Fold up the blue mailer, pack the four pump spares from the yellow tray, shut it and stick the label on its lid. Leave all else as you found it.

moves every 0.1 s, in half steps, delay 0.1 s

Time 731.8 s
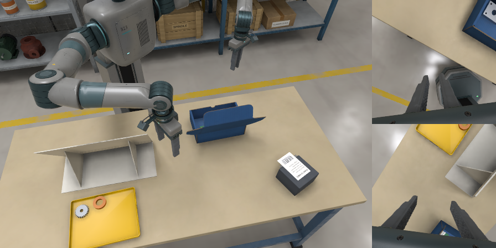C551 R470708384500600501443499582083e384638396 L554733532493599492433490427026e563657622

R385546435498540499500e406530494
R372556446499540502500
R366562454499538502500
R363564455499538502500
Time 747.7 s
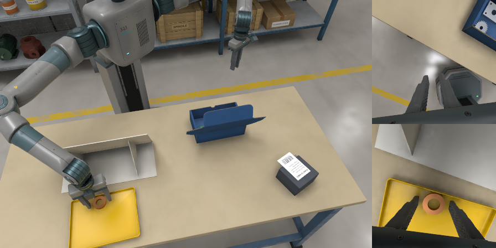C551 R397767360500600500593500537075e332664403 L554733532493599492433490427026e563657622

hold
R499498502500500500460
R499498502499500502460
R499498502499500502460
R501498503500500500490
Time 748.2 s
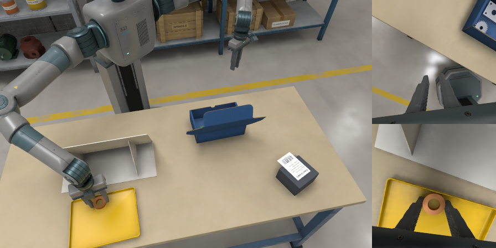C551 R397767360500600500593500537053e332664403 L554733532493599492433490427026e563657622

R501492503500500500490
R499470502500500500490
R504442502500496500500
R537420511500478500500e514474494
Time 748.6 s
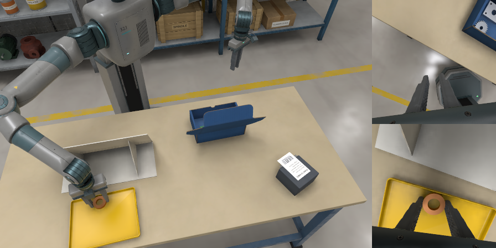C551 R397765360500600500593500537053e332664403 L554733532493599492433490427026e563657622

R579408521500458500500e541464483
R614406528500444500500e572460470
R627406533500436500500e584456470
R630404532500434500500
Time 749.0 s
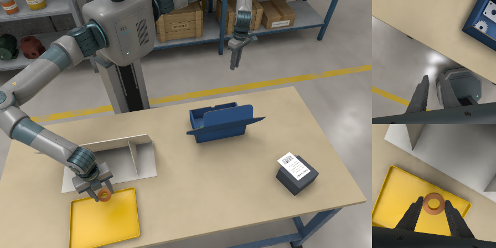C551 R409750362500600499583500556053e336659401 L554733532493599492433490427026e563657622

R627402533500434500500
R626402530500434500500
R625404532500434500500
R624408536500432500500
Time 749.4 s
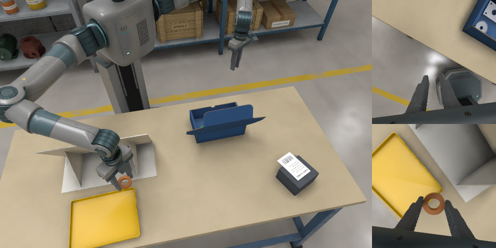C551 R432733367500600499553500585053e353650396 L554733532493599492433490427026e563657622

R619414545501432498500e605454494
R612424557501434498500
R601434569500434500500
R593446585500434500500
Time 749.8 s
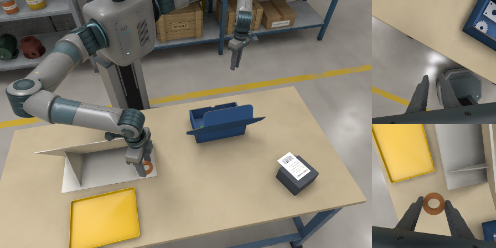C551 R454718375500600500514500599053e371642395 L554734532493599492433490427026e563657622

R587456600501434498500
R577470615501434498500e574478510
R568482629501434498500e571482510
R555494640500434500500e570484512
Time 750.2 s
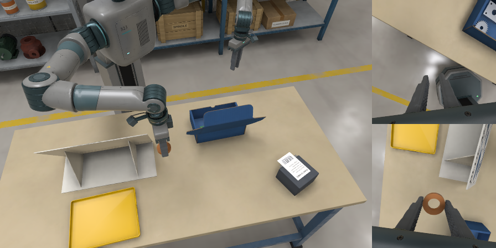C551 R472710395500600500467500594053e388636397 L554734532493599492433490427026e563657622

R547506647500434500500e570490512
R548516645502434501500e580496515
R552522641503434499500
R561530634503434499500
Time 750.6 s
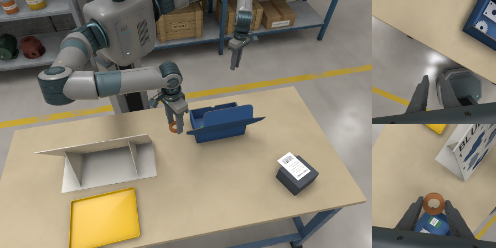C551 R482711420500600499431501573053e402635399 L554733532493599492433490427026e563657622

R568536629503432499500
R580548623503432499500e624528538
R589558615501434498500
R597570603501434498500
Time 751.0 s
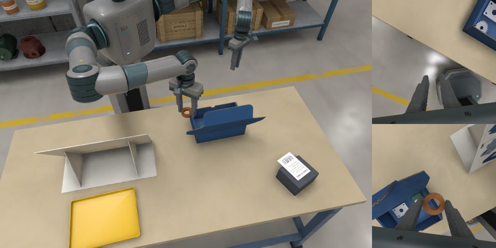C551 R493718441500600500410500543053e418638403 L555734532493599492433490427026e563657622

R604576595501434498500
R606580590501434498500
R603580584499438497500
R576590562499454497500e585566561
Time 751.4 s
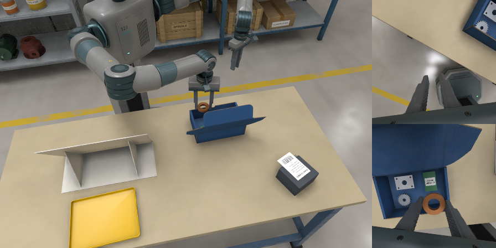C551 R514733461499600501400499497053e446651418 L555734532493599492433490427026e563657622

R544604537499472497500e554570540
R514614512e525574518 Le502508496
R501614498e514572507
R495598493
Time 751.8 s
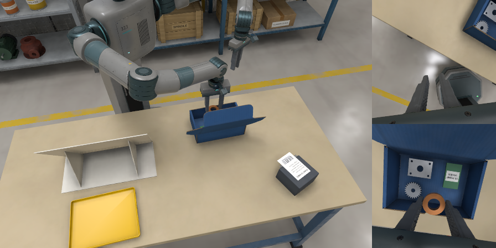C551 R523752468499600500402499480053e454663423 L555734532493599492433490427026e563657622

R496576495
R496548498
R496530500
R498512499
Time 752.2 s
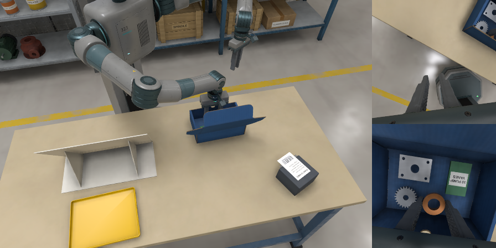C551 R522766467500600500402500480053e454670424 L555733532493599492433490427026e563658622

hold
hold
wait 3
R495498497
hold
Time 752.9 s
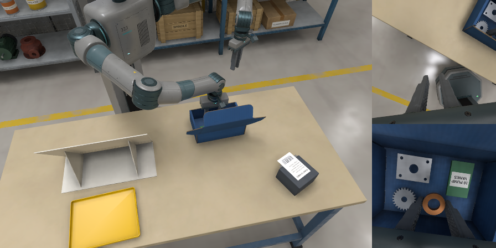C551 R522767467500600500402500480053e455670424 L555734532493599492433490427026e563658622

R494498499
R496498500
hold
hold
R497498501500500500510
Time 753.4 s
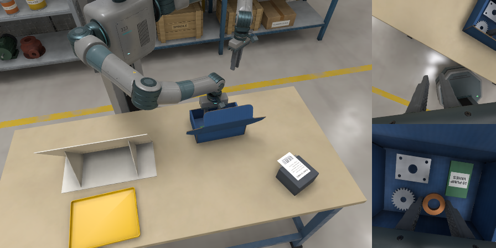C551 R522767467500600500402500480053e454670424 L555734532493599492433490427026e563658622

R497498501500500500509
hold
hold
R498482499
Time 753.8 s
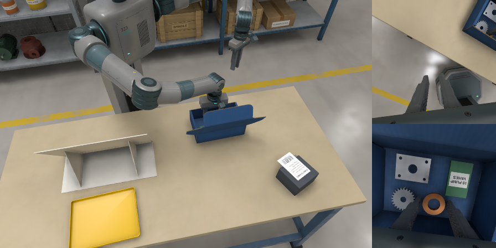C551 R522767467500600500402500480062e454670424 L555734532493599492433490427026e563658622

R498450499
R499414502
R502386505
R490380497500492500500
